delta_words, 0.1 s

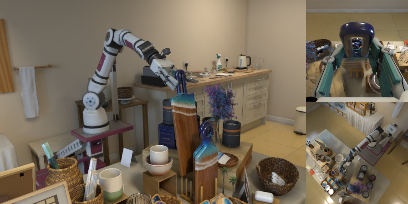R 100 171 1064, 54 53 -65, -77 0 -64, 46. Camera 649, -1 23 97, 100 3 0

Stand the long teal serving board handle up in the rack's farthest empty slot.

R right 1 down 4 near 2 tipaway 0 close 10
